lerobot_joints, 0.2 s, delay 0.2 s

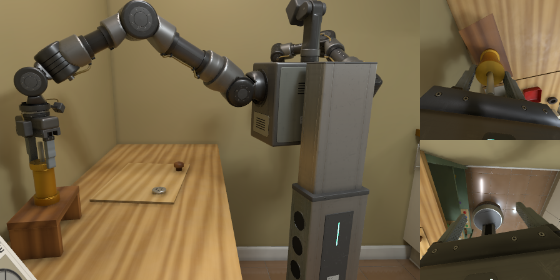R joints 121 13 -123 76 -73 35 150, 607 -181 1082, 0 0 -100, 0 -100 0, 110. L joints 15 126 -107 71 -1 54 36, -37 847 1039, 0 0 -100, -69 -73 0, 60. Torso joints 728. Base. Camera -897 639 1283, 93 -28 -23, -28 -96 0
{"right_j1.pos": 121.1, "right_j2.pos": 12.6, "right_j3.pos": -123.3, "right_j4.pos": 76.1, "right_j5.pos": -72.5, "right_j6.pos": 35.4, "right_j7.pos": 150.0, "right_grip.pos": 100, "left_j1.pos": 14.7, "left_j2.pos": 126.3, "left_j3.pos": -107.4, "left_j4.pos": 70.9, "left_j5.pos": -1.0, "left_j6.pos": 54.0, "left_j7.pos": 35.7, "left_grip.pos": 54, "t1.pos": 727.7, "forward.pos": 0.0, "left.pos": 0.0, "turn_left.pos": 0.0}

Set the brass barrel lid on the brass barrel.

{"right_j1.pos": 121.0, "right_j2.pos": 12.7, "right_j3.pos": -123.4, "right_j4.pos": 76.1, "right_j5.pos": -72.5, "right_j6.pos": 35.4, "right_j7.pos": 149.9, "right_grip.pos": 100, "left_j1.pos": 9.9, "left_j2.pos": 125.5, "left_j3.pos": -111.5, "left_j4.pos": 71.2, "left_j5.pos": 12.9, "left_j6.pos": 53.1, "left_j7.pos": 7.3, "left_grip.pos": 63, "t1.pos": 727.8, "forward.pos": 0.0, "left.pos": 0.0, "turn_left.pos": 0.0}
